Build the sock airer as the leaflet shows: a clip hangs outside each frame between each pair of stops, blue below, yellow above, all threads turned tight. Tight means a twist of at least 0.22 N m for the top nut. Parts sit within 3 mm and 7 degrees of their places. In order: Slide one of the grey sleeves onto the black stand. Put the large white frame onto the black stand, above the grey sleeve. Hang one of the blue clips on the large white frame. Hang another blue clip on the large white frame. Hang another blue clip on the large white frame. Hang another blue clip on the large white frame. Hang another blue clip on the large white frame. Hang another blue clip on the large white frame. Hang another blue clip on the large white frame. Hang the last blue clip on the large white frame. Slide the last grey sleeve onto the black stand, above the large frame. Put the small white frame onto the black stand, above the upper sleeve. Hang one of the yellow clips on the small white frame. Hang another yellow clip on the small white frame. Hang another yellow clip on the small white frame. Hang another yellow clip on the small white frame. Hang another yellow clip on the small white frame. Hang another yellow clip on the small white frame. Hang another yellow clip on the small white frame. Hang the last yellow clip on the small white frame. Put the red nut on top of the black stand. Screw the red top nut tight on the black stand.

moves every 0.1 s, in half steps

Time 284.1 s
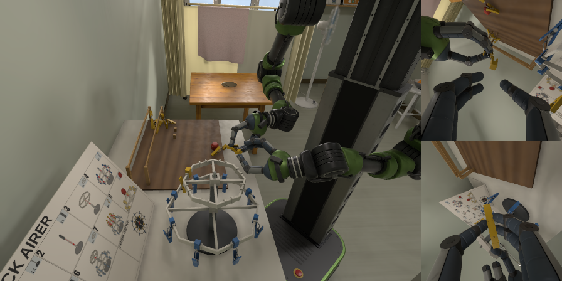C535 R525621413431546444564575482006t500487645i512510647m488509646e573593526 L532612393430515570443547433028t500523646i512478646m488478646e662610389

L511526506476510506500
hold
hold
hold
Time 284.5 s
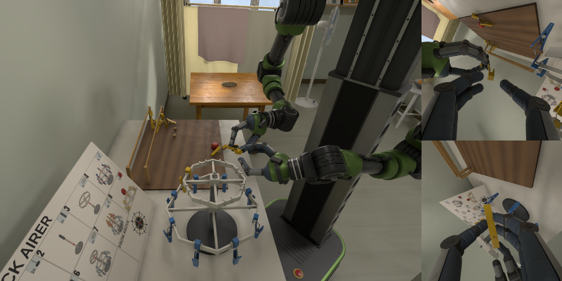C535 R525621413431546444564575482006t500487645i512510647m488509646e573593526 L533615394433520571438538431028t500523646i512478646m488478646e663610390

hold
hold
hold
L499500498
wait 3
L498500505499500507500
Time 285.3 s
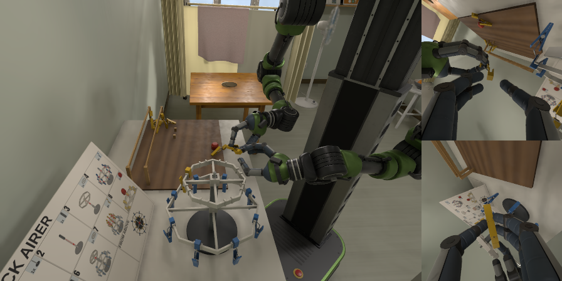C535 R525621413431546444564575482006t500487645i512510647m488509646e573593526 L533615394433520571438538431028t500523646i512478646m488478646e663610389

L496504511500500515500
L490506518502500523500
L487508521502498528500
L486508522501498522500
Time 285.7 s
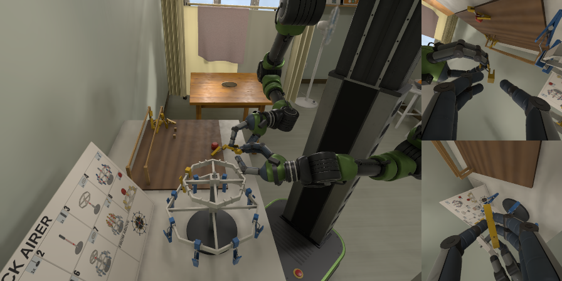C535 R525621413431546444564575482006t500487645i512510647m488509646e573593526 L531616397431511571434530431028t500523646i512478646m488478646e664610389

L487506519501498513500
L487502515
Rm500498500 L492500510
L494500507
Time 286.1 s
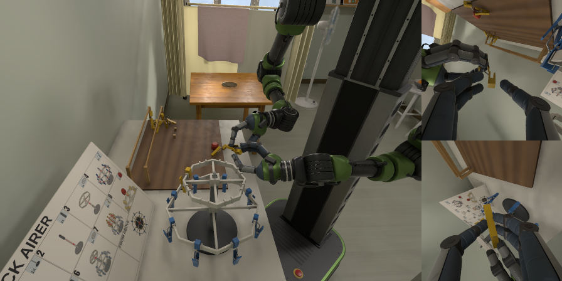C535 R525621413431546444564575482006t500487645i512510647m488510647e573593526 L528617399430508571433528431028t500523646i512478646m488478646e664610388

L499500503
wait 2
Lt500495500i500504500m500505500
hold
Lt500495500i500504500
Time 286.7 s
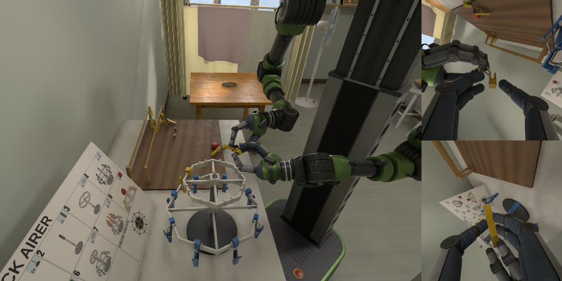C535 R525621413431546444564575482006t500487645i512510647m488510647e573593526 L528617399430508571433528431022t500520646i512480646m488481646e664610388

Lt500495500i500504500m500505500
Lt500495500i500504500m500505500
Lt500495500i500504500m500505500
Lt500495500i500504500m500505500
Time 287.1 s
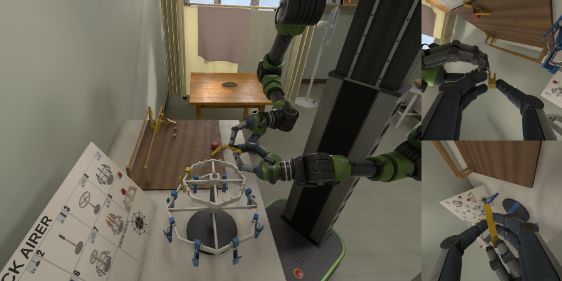C535 R525621413431546444564575482006t500487645i512510647m488510647e573593526 L528617399430508571433528431011t500514646i512485646m488487647e664610388

Lt500499500i500504500m500505500
Li500499500m500505500
Li500499500m500505500
Lm500505500
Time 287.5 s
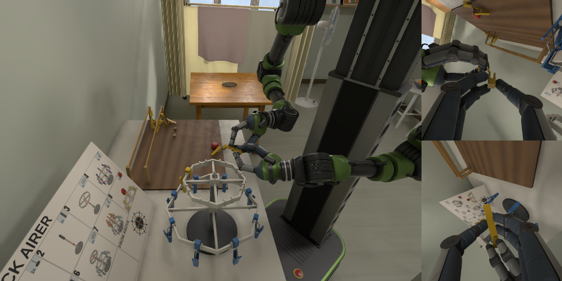C535 R525621413431546444564575482006t500487645i512510647m488510647e573593526 L528617399430508571433528431008t500514646i512485647m488492647e664610388

Lt500495498i500503499m500502499
Lt500493498i500505499m500502498
Lt500495498i500504499m500500498
Li500504499m500501499
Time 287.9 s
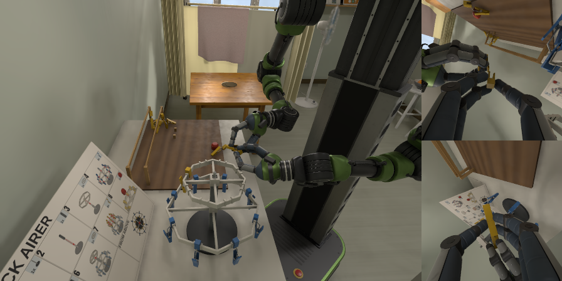C535 R525621413431546444564575482006t500487645i512510647m488510647e572593526 L528617399430508571433528431004t500511645i512486647m488494646e664610388

Lt500496498i500505498m500502499
Lt500495498i500506498
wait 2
Rt500503499i500496498m500499499
Rt500499500i500499500m500499500
Rt500498500i500501500m500501500
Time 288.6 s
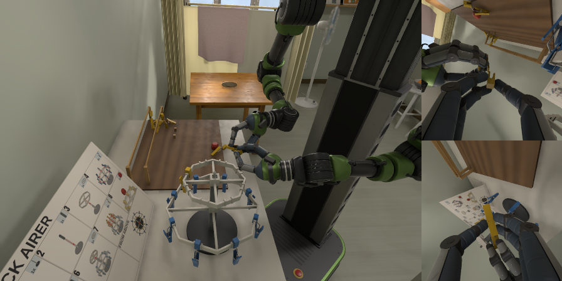C535 R525621413431546444564575482008t500486646i512511647m488511647e572593526 L528617399430508571433528431004t500511645i512486646m488494645e664610388

Rt500497500i500503500m500503500
Rt500496500i500504500m500504500
Rt500492500i500509500m500510500
Ri500510500m500510500 Lt500498499m500500501
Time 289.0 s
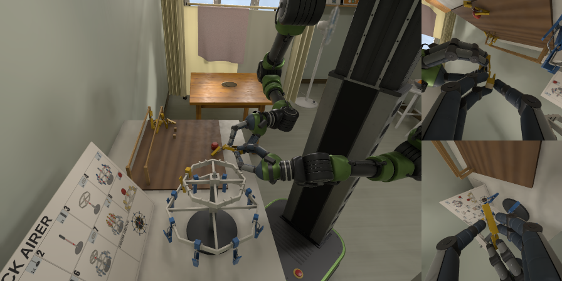C535 R525621413431546444564575482020t500480646i512517647m488517647e573593526 L528617399430508571433528431002t500510644i512486646m488495645e664610388

Lt500499500i500505499m500499501
Rm500503500 Lm500499500
Ri500501500
R506498504 Lt500497499
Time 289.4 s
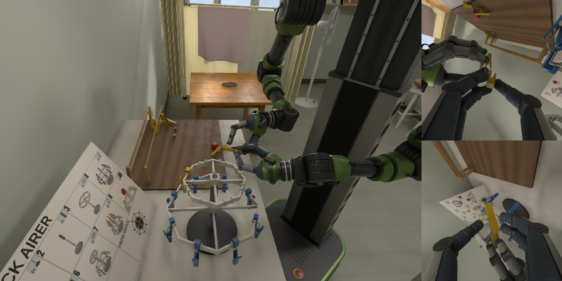C535 R525621413431546444564575482028t500477646i512522647m488522647e573593526 L528617399430508571433528431003t500511645i512487647m488494645e664610388

R513492509
R524484520500502500500
R531480530501506497500
R527484536507516490500 L502494495496502500500
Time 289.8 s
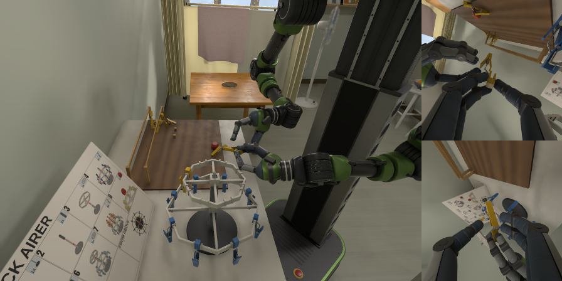C535 R529618417431547445564574481028t500477646i512522647m488522647e564591527 L528617399430508571433528431003t500511645i512487647m488494645e664610388

R511500539514530483500 L505484487488508499500
R494516540523544472500 L509466472476514495500
R480530539526554466500 L513450455461522491500
R472536541528558459500 L514438443449526488500
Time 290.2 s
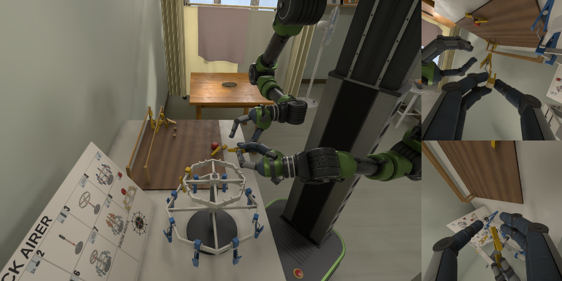C535 R528622425429564470570566473028t500477646i512522647m488522647e563594522 L530611394437522574428519433003t500511645i512487647m488494645e660611389

R468538541523558454500 L512436438442528484500i500505498m500501500
R462540543521556449500 L507440438440528483500t500496499i500506498m500502500
R460542547516554447500 L502444436439528481500t500495498i500507497
R457546550510550443500 L495448436440526479500m500502499
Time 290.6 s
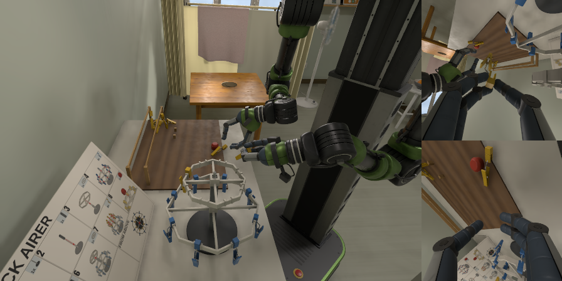C535 R521630433447585501576547455028t500477646i512522647m488522647e581602510 L531602383453554570419504442002t500510645i512487647m488496645e644612384

R455548555504546441500 L492452438438522475500t500494498i500508497m500502499
R450552560496542438500 L485460441439520472500i500509497m500503499
R448554565488538440500 L480466445441518472500m500502499
R452552563483532446500 L476478452448516473500t500494497i500510496m500502499
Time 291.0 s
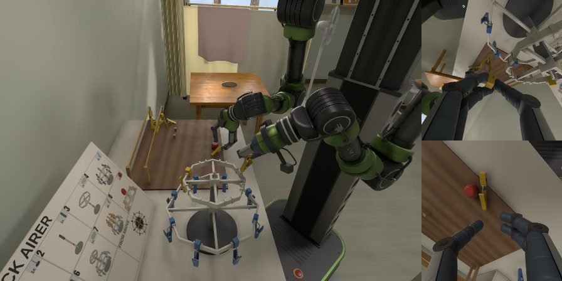C535 R513640443483598507574517435028t500477646i512522647m488522647e593607492 L528596372471582550412499452000t500510645i512487647m488497644e623609376

R459544556482526460500 L473492459459512477500
R472532541486516473500 L475506469470508483500t500496499i500508497m500499501
R486516524492508486500 L482514480
L491514489
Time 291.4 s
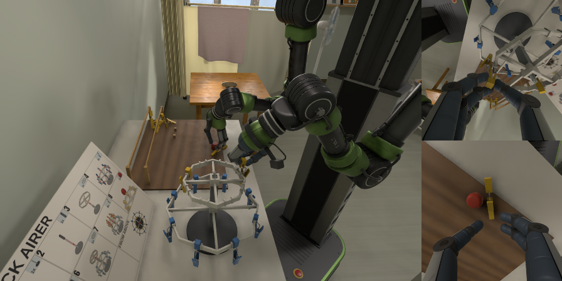C535 R509645450500600499569499428028t500477646i512522647m488522647e594609480 L524597366482591537410500456001t500510645i512487647m488497645e611605373

L496510495497500499500t500497499i500506497
L500504500t500498499i500505498
hold
Li500506498
hold
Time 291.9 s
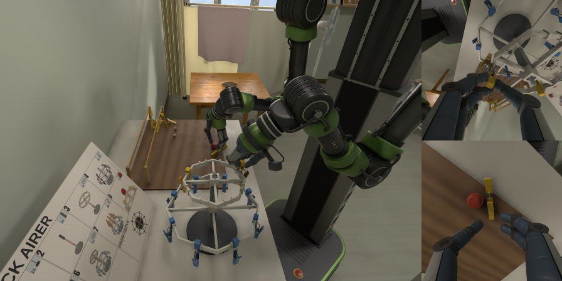C535 R509645450500600499569500428028t500477646i512522647m488522647e594609480 L524598366482592536410500456001t500510645i512487646m488496645e611604373

R503502501502500499500 L503498501500496500500
R503510503502496499500 L500498500500490496500
R503522503503492497500 L498498501500480491500
R504536505503490497500 L496500502502468484500
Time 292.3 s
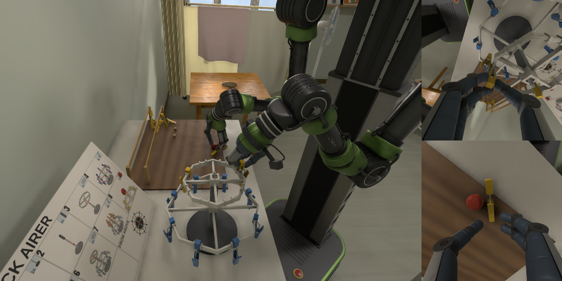C535 R509648450501600501571500430028t500477646i512522647m488522647e594609480 L523598366483592535414503449002t500510645i512487646m488496645e610604374

R503546503501490497500 L496502502503462481500
R503546503 L496506500502468484500
R503538501 L498510501501478488500
R503524501 L500514500
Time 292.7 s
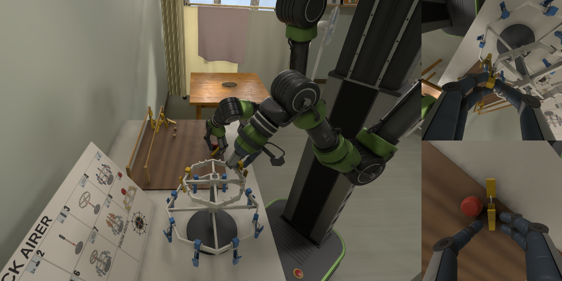C535 R509655450502600501574499432028t500477646i512522647m488522647e595609481 L522599366485593533424511436002t500510645i512487646m488496645e607603375

R503514501 L502516499
L502518499
L500516500
L500514500
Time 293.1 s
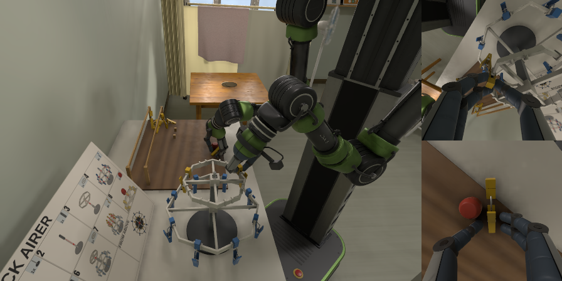C535 R510657451502600501574499432028t500477646i512522647m488522647e596609481 L522603366485593533426512434002t500510645i512487646m488496645e608603375

L503510501
hold
hold
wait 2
Rt500505500i500494500m500494500 Lt500498500i500504499m500499500
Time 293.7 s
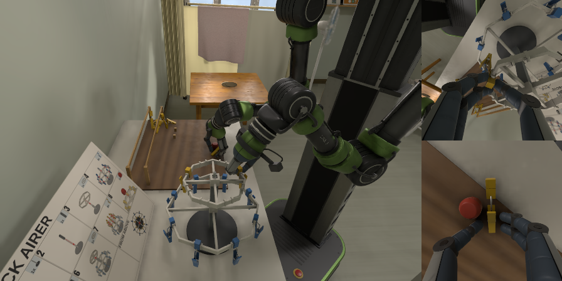C535 R510657451502600501574499432028t500477646i512522647m488522647e596609481 L522604366485593533425512434002t500510645i512487646m488496645e609604375

Lt500499500i500501500m500499500
Rt500505500i500494500m500493500 Lt500501500i500499500
Rt500505500i500494499m500493499 Lt500502500i500498500m500498500
Rt500505500i500494499m500493499 Lt500504499i500497499m500496500
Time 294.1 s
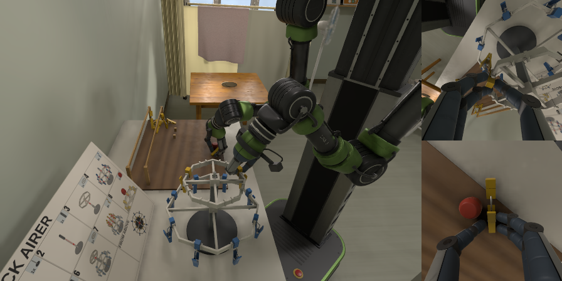C535 R510657451502600501574499432015t500482646i512515647m488515647e596609481 L522604366485593533425512434004t500512646i512485647m488495645e609604375

Rt500505500i500494500m500494500 Lt500505499i500496499m500494500
Rt500505500i500495500m500495500 Lt500510500i500491500m500485501
Rt500502499i500499499m500499499 Li500494500
Rt500505498i500497498m500497498 Lm500490501
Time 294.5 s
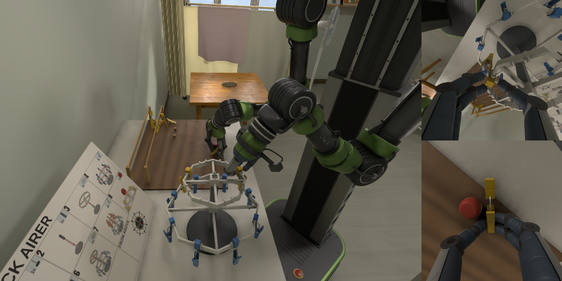C535 R510657451502600501574499432009t500485646i512512647m488511647e596609481 L522604366485593533425512434023t500521645i512478646m488483646e609604375

Rt500508496i500495497m500494497
R502496499t500509496i500493497m500493497 L502496499t500501500m500497500
R502490499 L503486497
R502478499m500492497 L506474493500498500500m500499500
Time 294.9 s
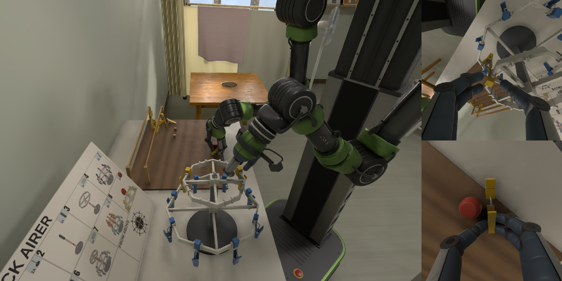C535 R510656450502600501574499432007t500487645i512512646m488511647e596609481 L522603366485593533425512434028t500523646i512478646m488478646e609604375

R503462501 L505456496503488501500
R503450501 L504450498505480502500
R503440501 L501460502
R500438500
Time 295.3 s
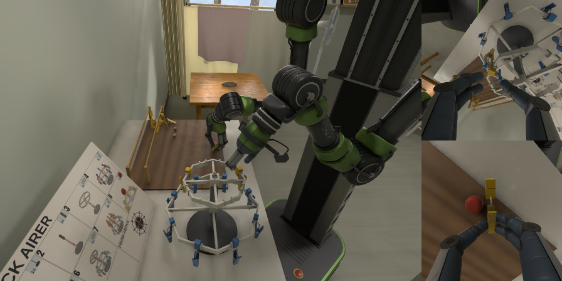C535 R510650450502600501574499432007t500487645i512512646m488511647e595609481 L523597365482592534430512429028t500523646i512478646m488478646e605602374

R496440495495502498500
R490446487486508498500
R479454472469514494500
R466460458456522494500 L502496504502494499500
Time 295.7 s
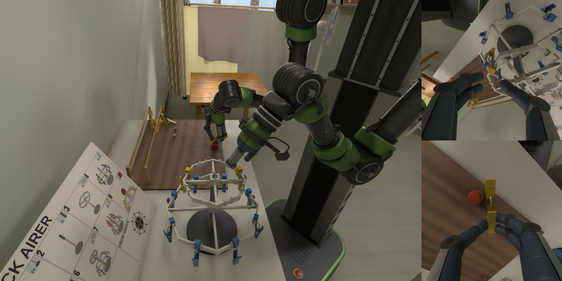C535 R508639448503600493571493430007t500487645i512512646m488511647e591610478 L522595365481592534432513428028t500523646i512478646m488478646e605602374

R457466449445528490500 L495486518506474504500
R454468446440532489500 L488476536511450506500
R453470444439534486500 L483476549512434512500
R455472444439536486500 L482480557512430517500
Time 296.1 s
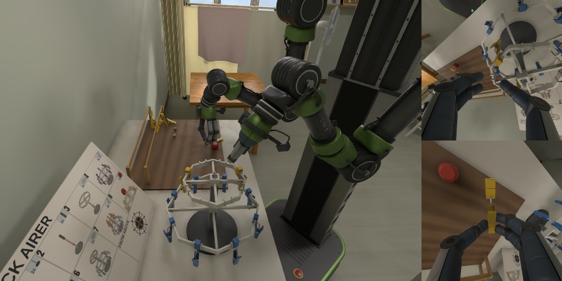C535 R501634439505593463559468426007t500487645i512512646m488511647e583611471 L521593369473590534445515417028t500523646i512478646m488478646e604602377

R455472444440538483500 L481490559508430523500
R456472445440538483500 L480500562504432529500
R457472443441538481500 L479512564501434537500
R457474443441538481500 L478524567500440544500
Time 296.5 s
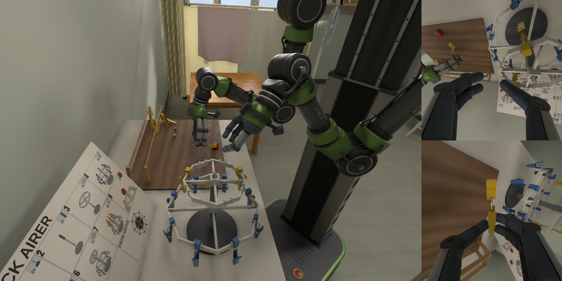C535 R493629429501573432537437432007t500487645i512512646m488511647e576612469 L516592379449583521482514403028t500523646i512478646m488478646e610605386

R457476443442538478500 L476536568500446553500
R459476442443536475500t500506498 L474550569498454560500
R459476444445536474500 L474566569499464566500
R462476445447534475500 L474578569499476571500
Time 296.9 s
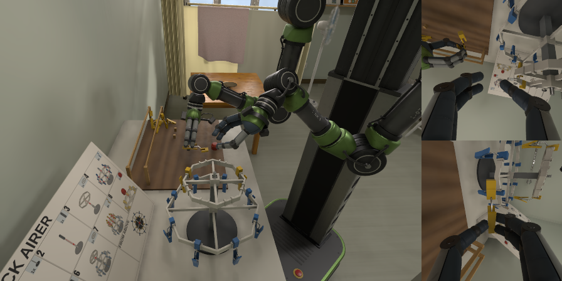C535 R485624418492546412514413453007t500487645i512512646m488511647e572612469 L511598390422563500510512401028t500523646i512478646m488478646e624609391

R469480455458528479500 L475592566502488574500
R479486468469520485500 L478596563503496571500
R490492483483510492500 L484588551507504558500
L488568536506506543500
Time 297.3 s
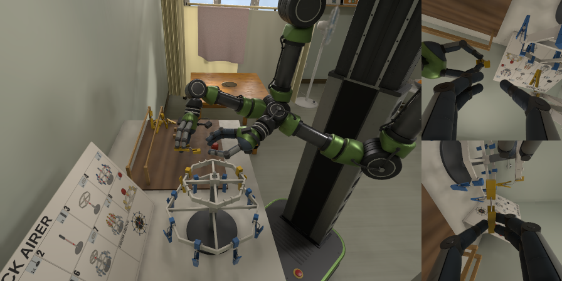C535 R479621410481525405496403476007t500487645i512511646m488511647e571612468 L505614402403522493511518402028t500523646i512478646m488478646e635611389

R501498497497500499500 L493540519504506524500
L499516507
hold
hold
